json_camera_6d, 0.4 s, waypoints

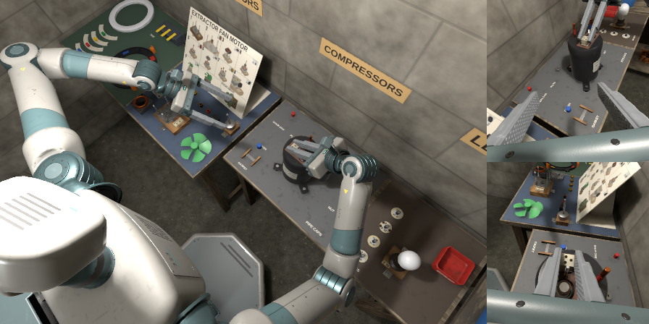R 167 -52 927, -49 -26 83, 71 -68 21, 22. L -62 -168 933, 84 33 44, -16 91 -38, 100. Base. Camera 1068, -10 -39 -91
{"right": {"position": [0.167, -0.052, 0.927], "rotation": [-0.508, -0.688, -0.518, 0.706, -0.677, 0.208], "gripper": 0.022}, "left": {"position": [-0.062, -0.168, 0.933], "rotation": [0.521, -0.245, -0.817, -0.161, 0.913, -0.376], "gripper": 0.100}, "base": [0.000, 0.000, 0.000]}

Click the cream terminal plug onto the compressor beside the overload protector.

{"right": {"position": [0.169, -0.045, 0.941], "rotation": [-0.511, -0.697, -0.503, 0.706, -0.674, 0.216], "gripper": 0.000}, "left": {"position": [-0.061, -0.169, 0.934], "rotation": [0.524, -0.243, -0.816, -0.161, 0.913, -0.376], "gripper": 0.100}, "base": [-0.001, 0.000, 0.000]}
